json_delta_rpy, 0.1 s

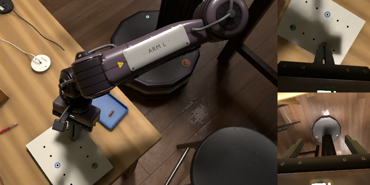R 306 24 310, 0 0 -100, 0 -100 0, 110. L 633 371 35, 32 20 -92, 50 -87 -1, 4. Camera 631 600 791, -26 -28 -92, -82 57 6

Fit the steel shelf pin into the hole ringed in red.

{"left": {"position": {"x": 0.0, "y": -0.1, "z": -1.0}, "rotation": {"roll": -0.7, "pitch": 1.3, "yaw": 0.0}, "grip": 0.00}}
